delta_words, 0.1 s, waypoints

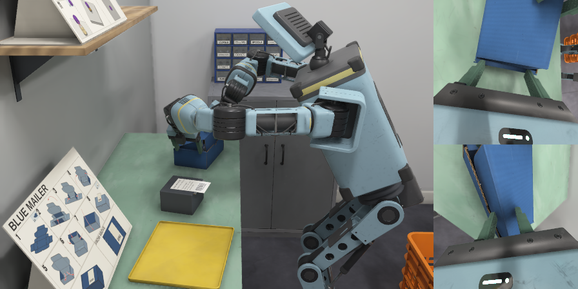R -24 641 1728, -46 87 16, -83 -49 26, 40. L -111 669 1624, 15 88 46, 95 0 -32, 85. Base. Camera 751, 0 37 93, 100 0 0

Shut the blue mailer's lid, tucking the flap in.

R right 2 down 9 tipnear 2 cw 1 tipright 7 open 18 L down 9 near 1 ccw 1 tipleft 1 open 1 B500500500
